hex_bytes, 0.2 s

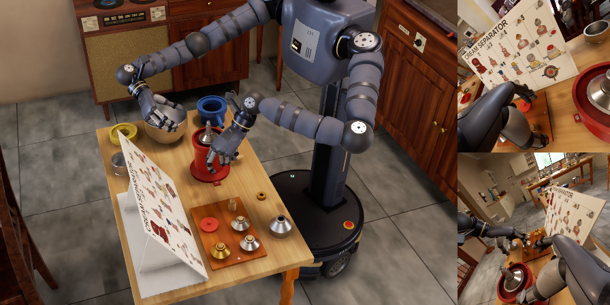R -174 1006 1330, 86 50 -8, -9 0 -100, 89, tips 15 -5 124, 23 99 125, 6 99 125, -10 40 66, -21 39 59. L -22 1082 1194, 1 100 1, 81 -2 58, 70, tips 15 -4 124, 24 -89 126, 6 -90 125, -10 -40 66, -22 -39 59. Base. Camera 1228, 0 66 75, 100 0 0

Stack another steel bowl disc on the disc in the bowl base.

80080080080080080014880080080080080080080080080080080080080080080059E7578F3800800800453800800800800800800800800800800800800800800800800800800
